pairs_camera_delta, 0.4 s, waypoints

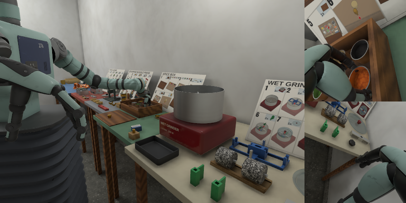R -157 47 247, 2 97 25, 99 -4 10, 81, tips 13 -10 103, 18 89 104, 3 90 105. L -34 43 1142, 2 97 24, -41 23 -88, 24, tips 13 -14 104, 14 -64 105, 5 -38 53. Base. Camera 364, -2 -97 -24

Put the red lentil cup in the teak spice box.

R: position x=+0 y=+0 z=+0 rotation rx=+0.0 ry=+0.0 rz=+0.0 | L: position x=+0 y=+0 z=+0 grip=+5 thumb thumb_x=-1 thumb_y=+4 thumb_z=+0 index index_x=+0 index_y=-3 index_z=+0 middle middle_x=+0 middle_y=+0 middle_z=+0 | base forward=+0 left=+0 turn_left=+0.0
